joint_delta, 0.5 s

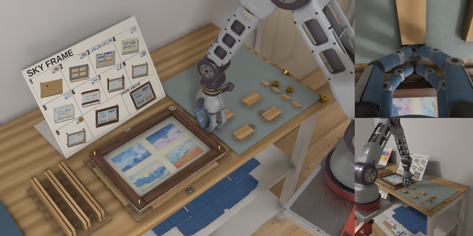R joints -7 36 120 0 24 -162, 752 54 824, 0 0 -100, -98 20 0, 9, tips 19 -10 147, 18 15 147, -18 10 147, -18 -8 147. Torso joints 403. Base. Camera 155 914 1919, 45 -53 -72, -76 -65 0

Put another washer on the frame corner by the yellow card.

R500502500503499497491t500510496i500487495m500487494r500514493 B500500500
